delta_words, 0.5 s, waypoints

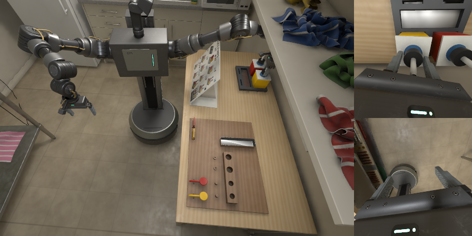R -501 795 542, 0 100 0, -100 0 -4, 110. L 625 807 916, 0 100 0, 30 0 95, 54. Base. Camera 949, 2 84 55, 100 -2 0

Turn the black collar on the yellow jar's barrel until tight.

R right 0 L right 0 ccw 29 B500500500
